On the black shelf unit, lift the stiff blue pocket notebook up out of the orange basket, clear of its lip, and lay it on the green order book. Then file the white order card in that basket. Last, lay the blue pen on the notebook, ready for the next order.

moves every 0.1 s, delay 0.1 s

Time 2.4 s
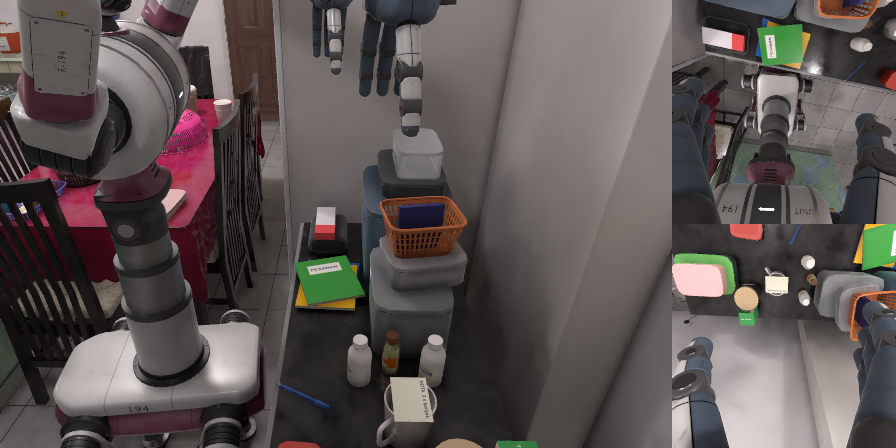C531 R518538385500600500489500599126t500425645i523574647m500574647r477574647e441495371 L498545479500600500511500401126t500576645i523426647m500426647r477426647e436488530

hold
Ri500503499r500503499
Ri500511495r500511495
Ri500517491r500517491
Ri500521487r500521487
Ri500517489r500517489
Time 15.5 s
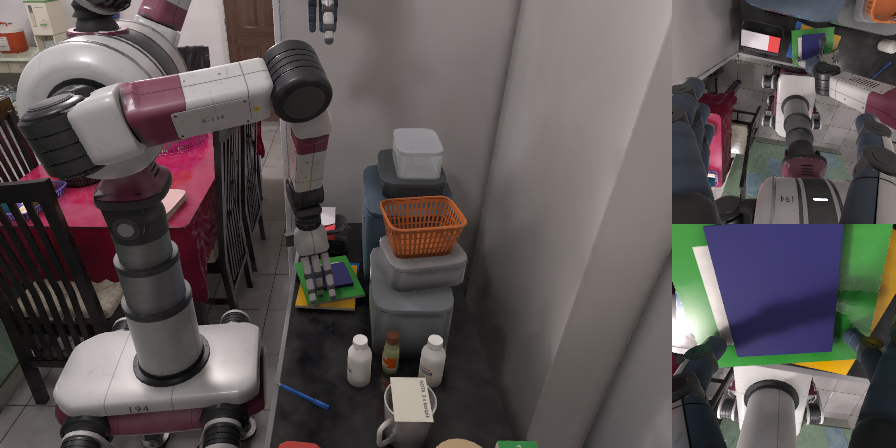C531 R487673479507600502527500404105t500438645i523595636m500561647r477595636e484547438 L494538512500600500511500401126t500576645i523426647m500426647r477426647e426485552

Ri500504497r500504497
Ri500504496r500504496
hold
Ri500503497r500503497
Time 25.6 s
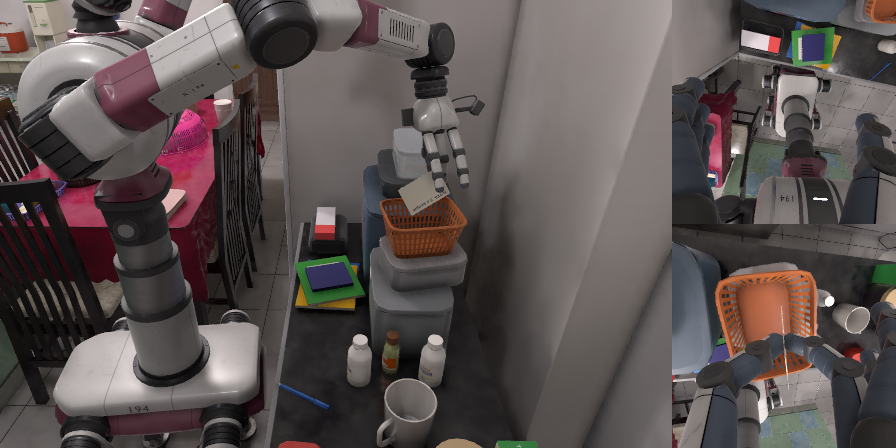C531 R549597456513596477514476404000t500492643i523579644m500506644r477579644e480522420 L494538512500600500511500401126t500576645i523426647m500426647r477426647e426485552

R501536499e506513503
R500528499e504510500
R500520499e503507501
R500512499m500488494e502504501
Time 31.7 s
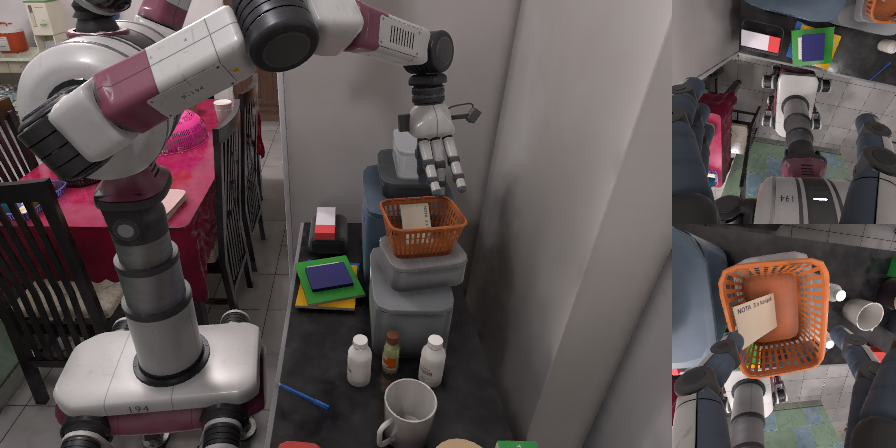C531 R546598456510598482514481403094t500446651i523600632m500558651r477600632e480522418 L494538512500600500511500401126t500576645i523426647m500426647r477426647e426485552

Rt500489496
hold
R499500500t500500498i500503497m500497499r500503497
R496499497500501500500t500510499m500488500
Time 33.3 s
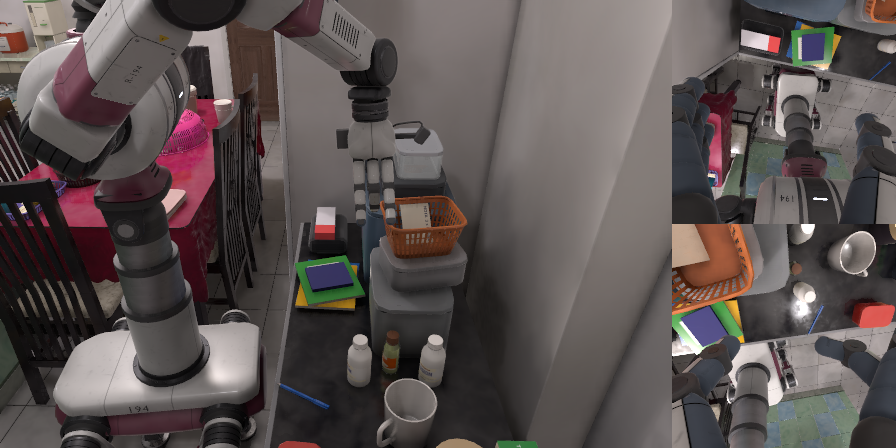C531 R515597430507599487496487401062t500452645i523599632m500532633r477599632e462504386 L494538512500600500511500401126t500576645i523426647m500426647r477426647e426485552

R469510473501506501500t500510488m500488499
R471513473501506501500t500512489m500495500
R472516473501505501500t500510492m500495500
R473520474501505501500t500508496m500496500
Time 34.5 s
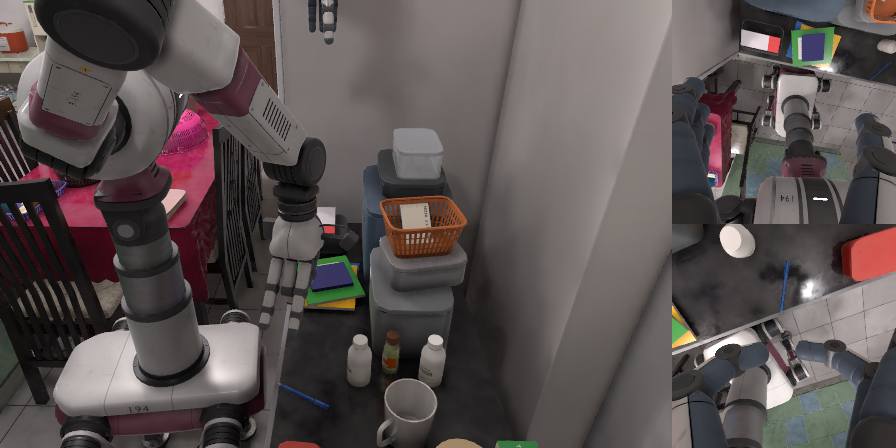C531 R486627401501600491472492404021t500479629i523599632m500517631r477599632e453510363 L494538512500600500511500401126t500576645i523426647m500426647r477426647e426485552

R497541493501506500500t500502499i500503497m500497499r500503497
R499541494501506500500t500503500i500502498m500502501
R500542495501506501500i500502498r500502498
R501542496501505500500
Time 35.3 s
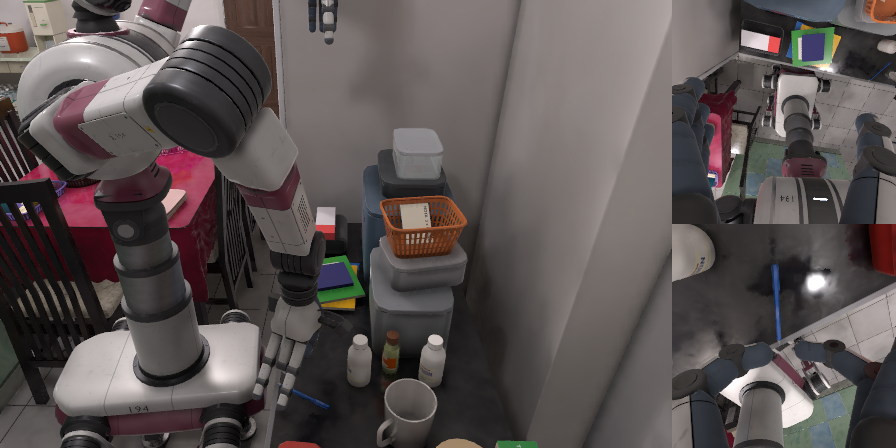C531 R485664397498600495455494411018t500481629i523601631m500517631r477600631e472537367 L494538512500600500511500401126t500576645i523426647m500426647r477426647e426485552

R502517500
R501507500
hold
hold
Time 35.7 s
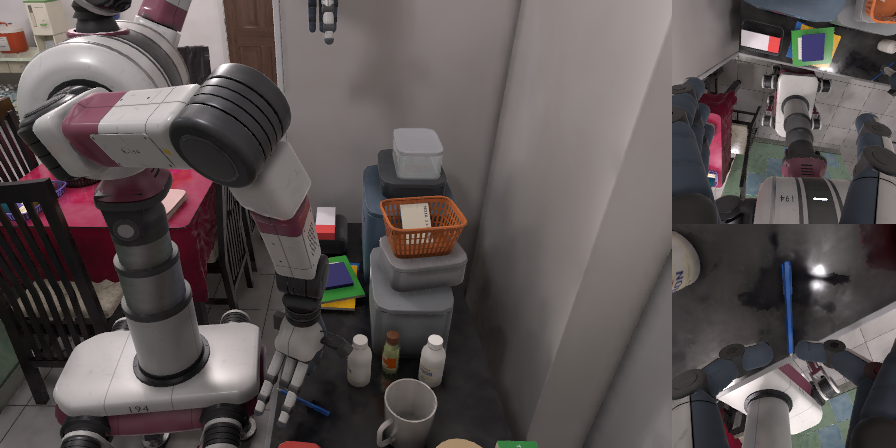C531 R486670397497600495453495412017t500482629i523601631m500517631r477602630e474541367 L494538512500600500511500401126t500576645i523426647m500426647r477426647e426485552

hold
R500501497500503500500t500498500m500502500
R500501494500506500500
R499503489500510500500
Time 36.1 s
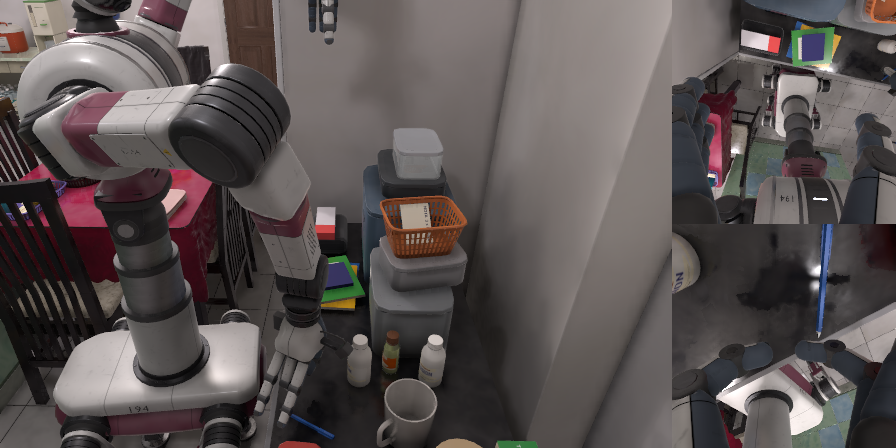C531 R486670396498600495452495413018t500481629i523601631m500517631r477603629e473541367 L494538512500600500511500401126t500576645i523426647m500426647r477426647e426485552

R498504484500515500500
R498508482500518500500
R498511482500517500500
R498516484500513500500
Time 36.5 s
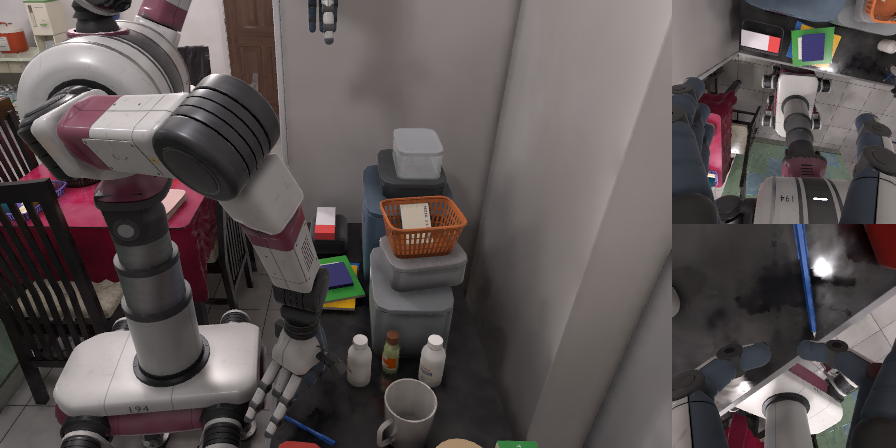C531 R485673389497600496433495426021t500480629i523601631m500519631r477603629e470544361 L494538512500600500511500401126t500576645i523426647m500426647r477426647e426485552

R499518488500509500500
R500518493500505500500
R500515497
R500510499
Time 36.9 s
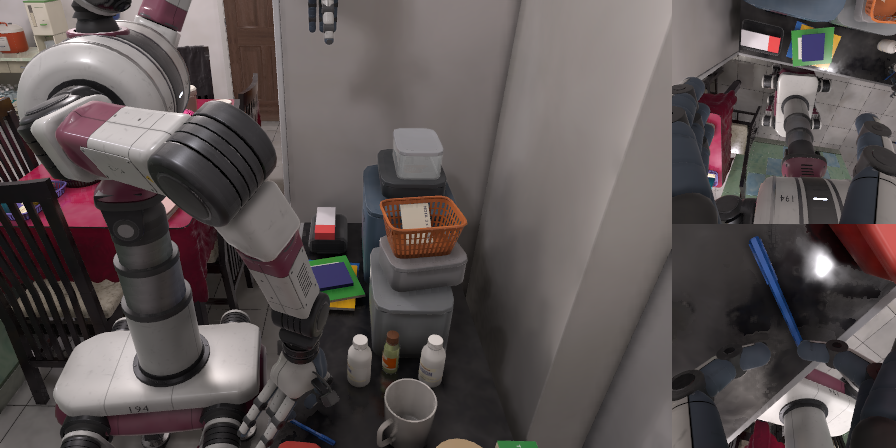C531 R485680385496600497425495434021t500480629i523601631m500519631r477603629e470549359 L494538512500600500511500401126t500576645i523426647m500426647r477426647e426485552

R500506500
hold
hold
hold
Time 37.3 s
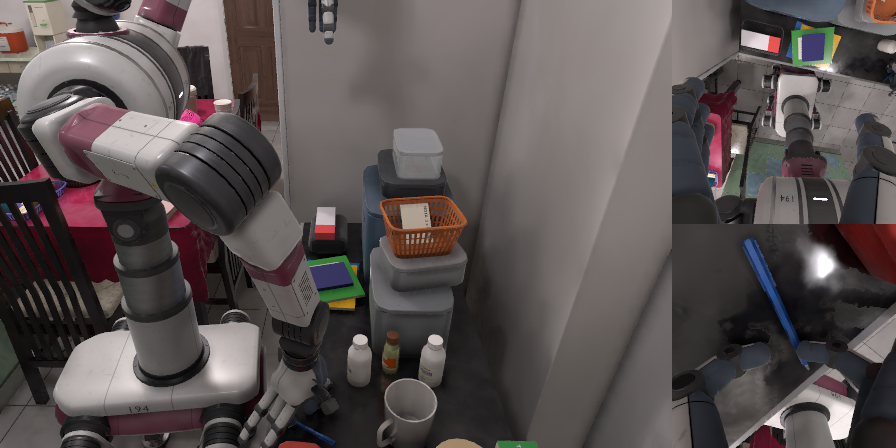C531 R485682385496600497425495434021t500480629i523601631m500518630r477603629e471551360 L494538512500600500511500401126t500576645i523426647m500426647r477426647e426485552

hold
R500501500
Rm500501502
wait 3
Rt500505500i500502498m500496501
hold
Rt500505500m500496501
Rt500504500i500502498m500496501
Rt500503500m500496501
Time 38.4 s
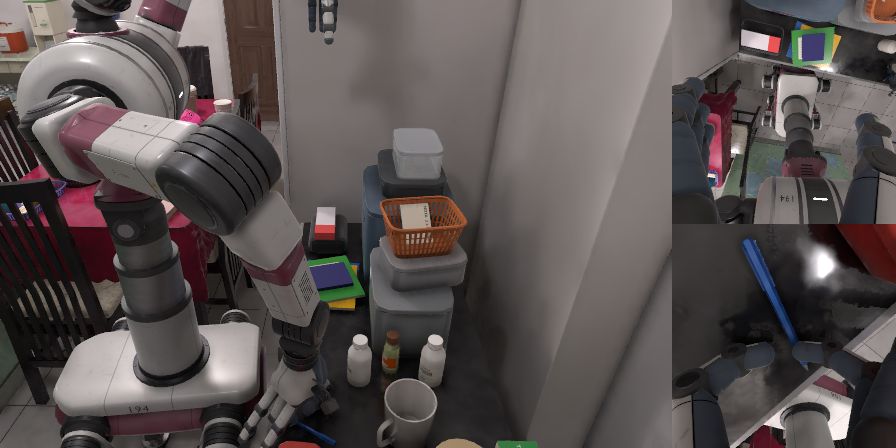C531 R485682385496600497425495434013t500484629i523601631m500514630r477603629e471551360 L494538512500600500511500401126t500576645i523426647m500426647r477426647e426485552

R500500500t500503500m500496501
Rt500504500m500496501
Rt500504500m500496501
Rt500504500m500496501
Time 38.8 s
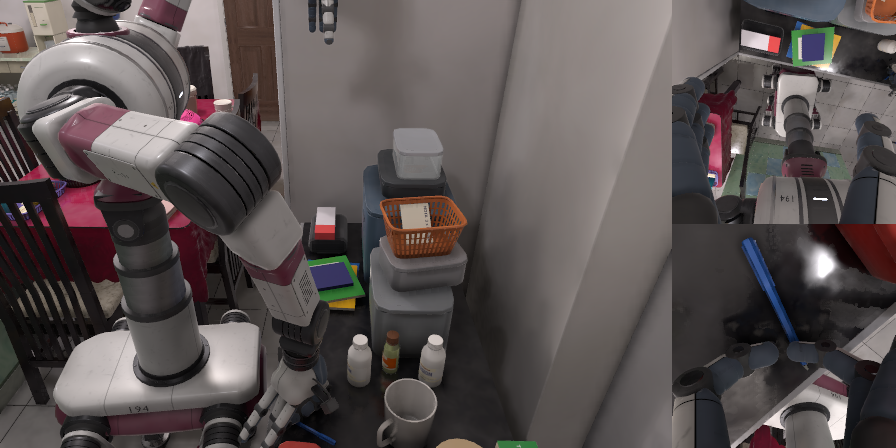C531 R485682385496600497425495434005t500487629i523600631m500509630r477603629e471551360 L494538512500600500511500401126t500576645i523426647m500426647r477426647e426485552

Rt500504500m500496501
Rt500504500
Rt500502499m500500501
Rt500502498i500501499m500497498r500498502
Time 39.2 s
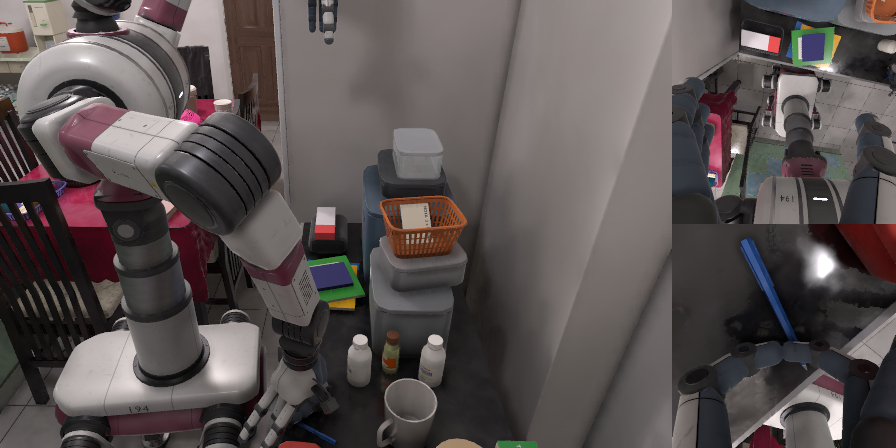C531 R485682385496600497425495434000t500490630i523600631m500505630r477603629e471551360 L494538512500600500511500401126t500576645i523426647m500426647r477426647e426485552

Ri500499501r500494505
Ri500498502r500494505
Ri500498502m500497499r500494505
Rr500494504
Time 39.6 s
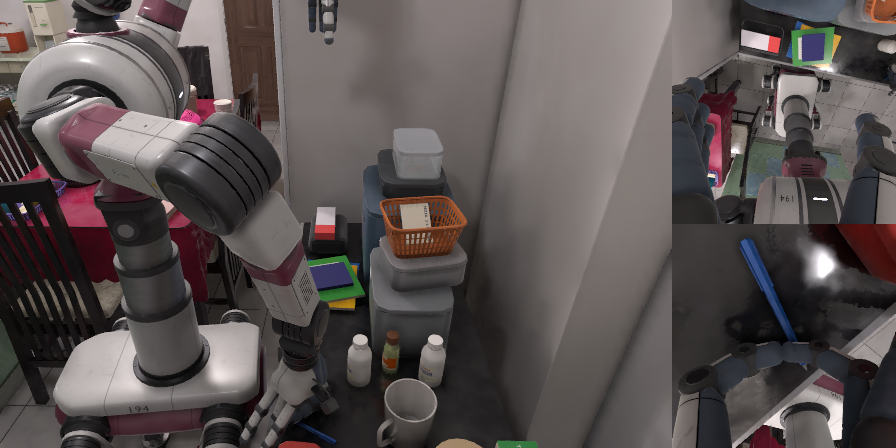C531 R485682385496600497425495434000t500491629i523599633m500505630r477598633e471551360 L494538512500600500511500401126t500576645i523426647m500426647r477426647e426485552

R500500500i500498501r500495504
R500499500t500500499i500500499m500499499r500498501
R500497500t500495500i500504497m500506500r500504497
R499494498t500490502i500504497m500512501r500508493
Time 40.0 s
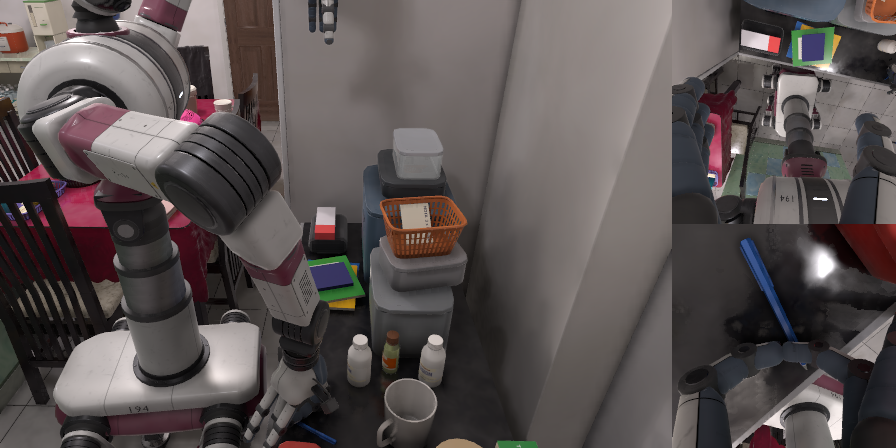C531 R485682385496600497425495434000t500490629i523594637m500505630r477593637e471550360 L494538512500600500511500401126t500576645i523426647m500426647r477426647e426485552

R498491496500501500500t500490500i500505496m500513501r500509493
R497492495500502500500t500492500i500504497
R497495494500502500500i500504496
R498498495
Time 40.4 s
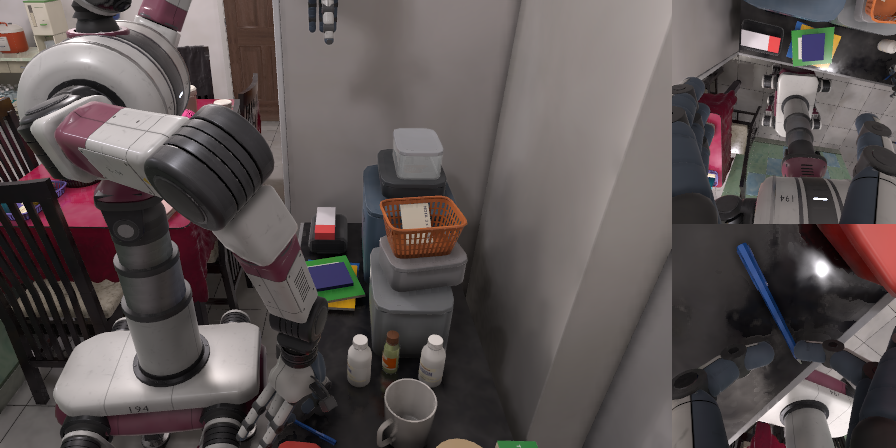C531 R484679384496600497424495435018t500482629i523598634m500517631r477602630e469548358 L494538512500600500511500401126t500576645i523426647m500426647r477426647e426485552

Ri500504496
hold
hold
hold
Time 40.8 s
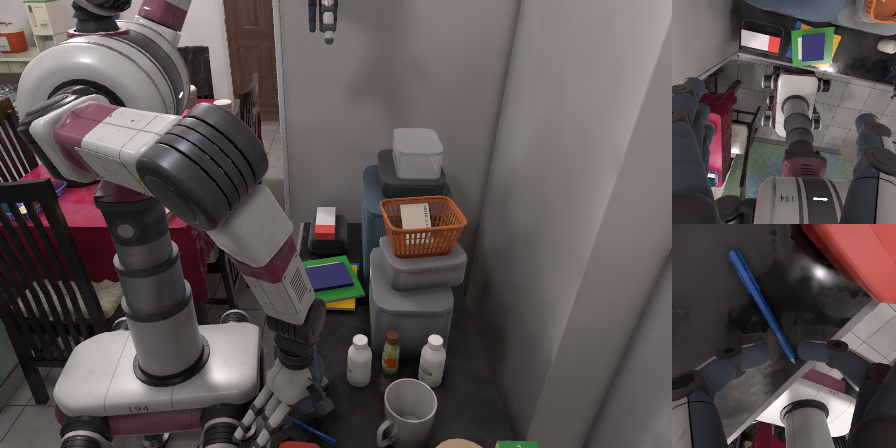C531 R484679382496600497424495436022t500479629i523602629m500519631r477603629e468548357 L494538512500600500511500401126t500576645i523426647m500426647r477426647e426485552

R500502500
R500505500
R500508500
R500510500
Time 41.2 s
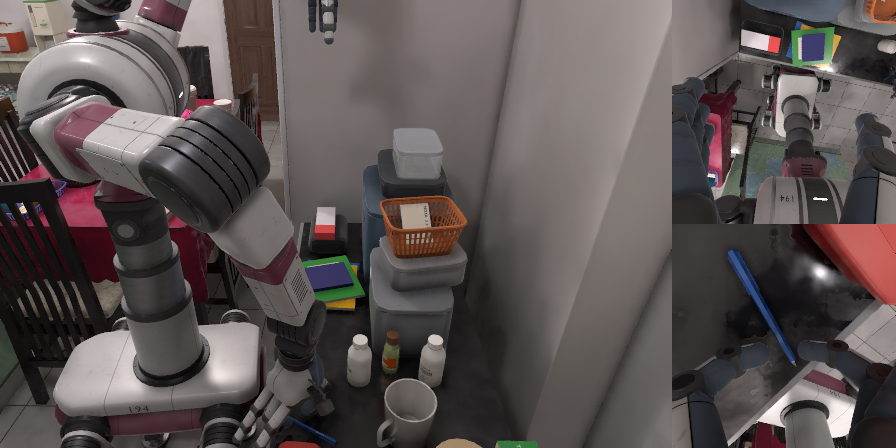C531 R484680382496600497424495436022t500479629i523602629m500519631r477603629e468548357 L494538512500600500511500401126t500576645i523426647m500426647r477426647e426485552

R500509500
R500507500
hold
hold
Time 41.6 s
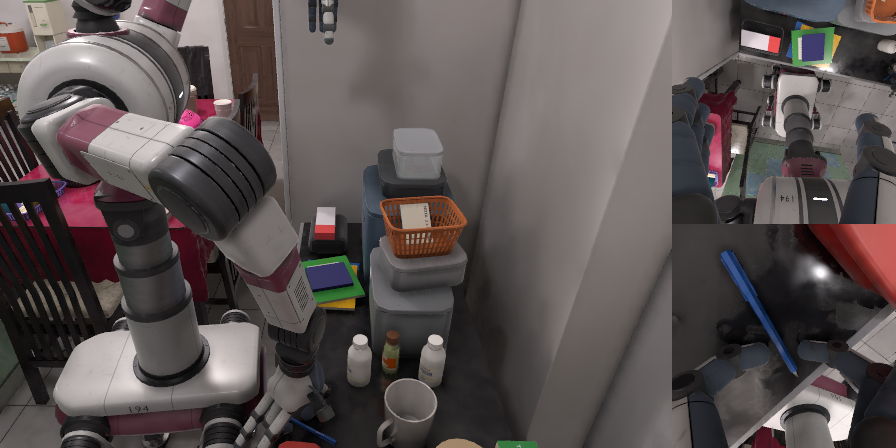C531 R484683382496600497424495436022t500479629i523602629m500519631r477603629e470551358 L494538512500600500511500401126t500576645i523426647m500426647r477426647e426485552

hold
hold
R500501500
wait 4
R500501499t500505501m500495500
hold
Rm500495500
R499501500t500504500m500495500
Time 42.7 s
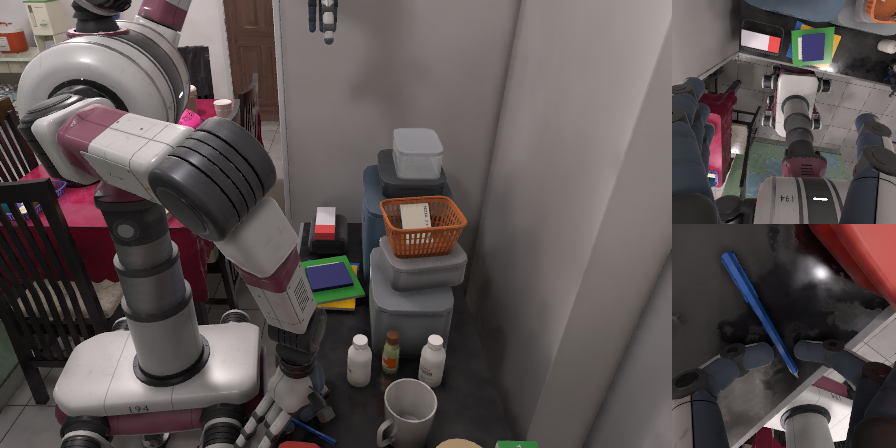C531 R484683382496600497424495436013t500483629i523602629m500515631r477603629e470552358 L494538512500600500511500401126t500576645i523426647m500426647r477426647e426485552

Rm500495500
Rt500503500m500495500
Rt500503500m500495500
Rt500503501m500495500
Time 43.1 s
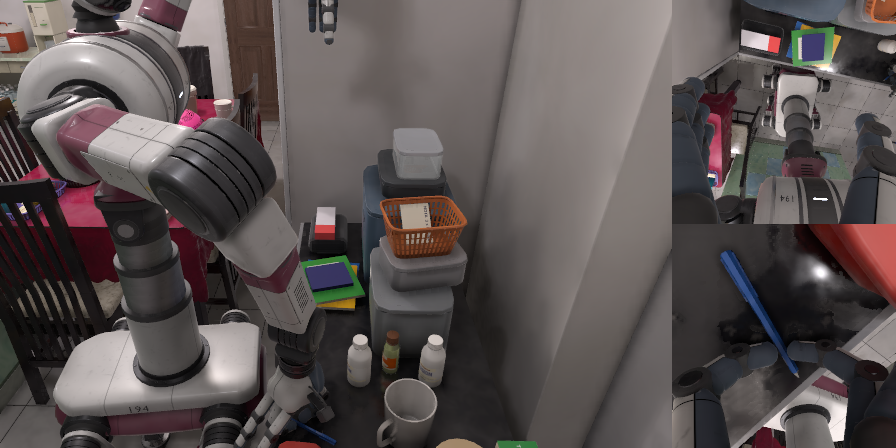C531 R484683382496600497424495436006t500486629i523602629m500510631r477603629e470552358 L494538512500600500511500401126t500576645i523426647m500426647r477426647e426485552

Rt500504500m500495499
Rt500500499m500498499
Rt500501498i500497503m500496496r500498502
Rt500501498i500494505m500495496r500494505
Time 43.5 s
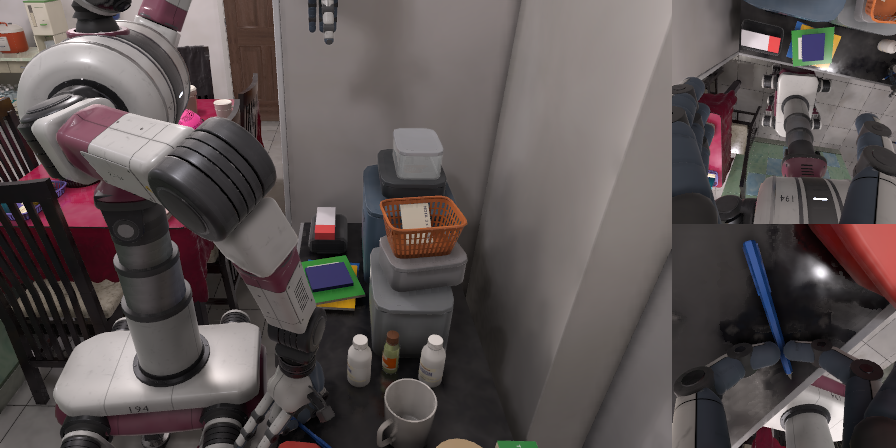C531 R484683382496600497424495436002t500487629i523602629m500507631r477603629e470552358 L494538512500600500511500401126t500576645i523426647m500426647r477426647e426485552

Rt500503498m500495497r500494505
Rt500503499i500494505m500496499r500493505
Ri500494505r500494505
Ri500493505r500493505
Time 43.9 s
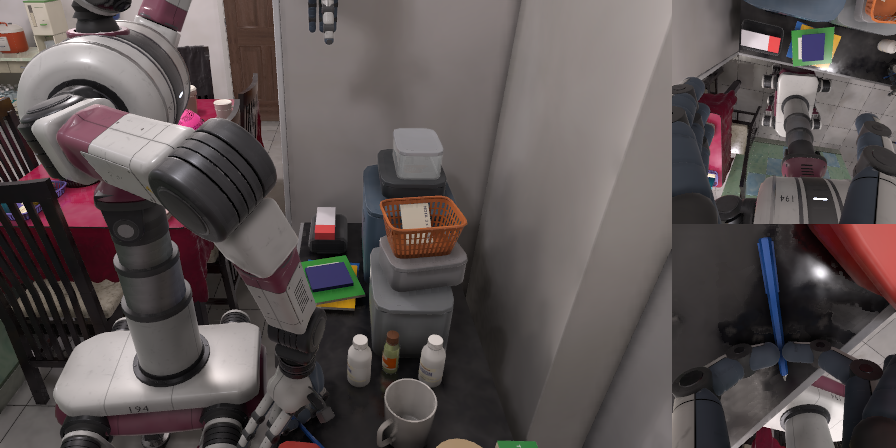C531 R484684382496600497424495436001t500487628i523596634m500506630r477595635e470552358 L494538512500600500511500401126t500576645i523426647m500426647r477426647e426485552

Rt500503499i500493505m500496498r500493504
R500500500i500493504r500496503
R500499500i500493504r500496503
R501497501i500493504r500495503
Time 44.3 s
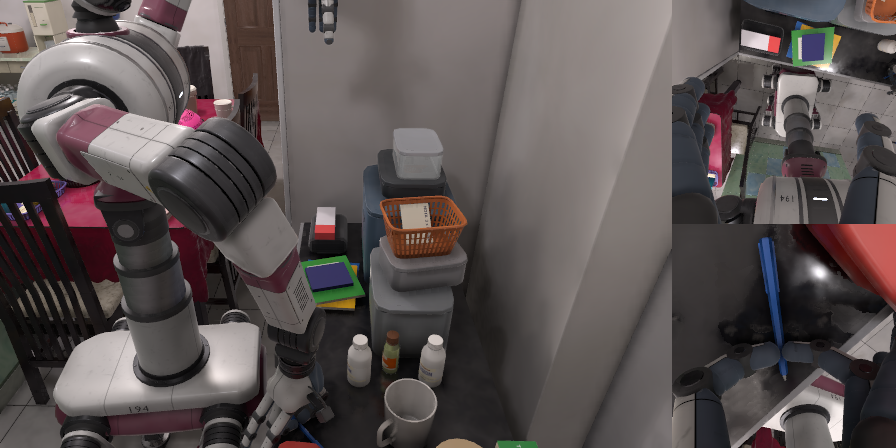C531 R483683382496600497424495436001t500487628i523592637m500506630r477590639e470552358 L494538512500600500511500401126t500576645i523426647m500426647r477426647e426485552

R501491503500500500500i500493504r500499500
R501484507i500493504
R502477518500499500500i500495503r500500499
R502473529500498500500r500497502
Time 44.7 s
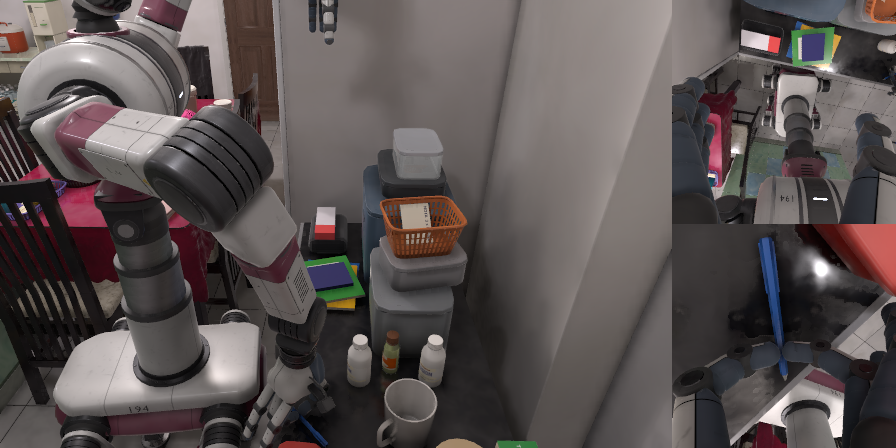C531 R484678384496600497424495436001t500487628i523585641m500506630r477587640e469549358 L494538512500600500511500401126t500576645i523426647m500426647r477426647e426485552

R503475540500496500500i500498501r500495503
R504480547500494500500
R504485549500494501500
R504489550500494501500
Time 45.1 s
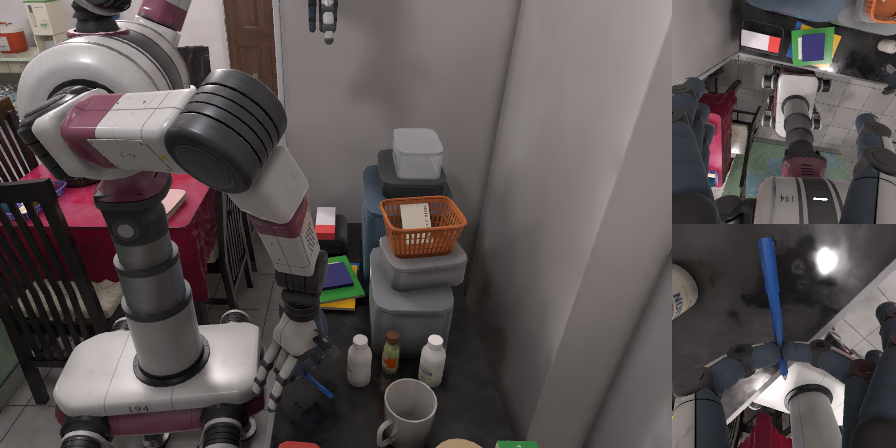C531 R485669402497600496428495431001t500487628i523582643m500506630r477583643e473542365 L494538512500600500511500401126t500576645i523426647m500426647r477426647e426485552

R504492551500493500500
R504493551500493500500
R504494551501494500500
R504496550501494500500
